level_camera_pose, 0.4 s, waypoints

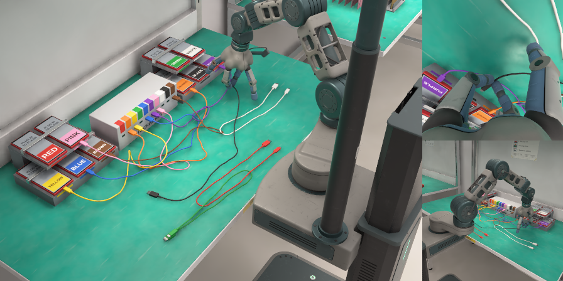R 68 1146 1673, -15 98 9, -57 -1 -82, 0, tips 0 -9 158, 97 0 156, 0 10 158, -98 0 156. Base. Camera 1201, 0 64 77, 100 0 0
R517786668485598509443499418000t500500500i500500500m500500500r500500500 B500500500

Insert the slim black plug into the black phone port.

R509788674485598510442500418000t500524483m500464473
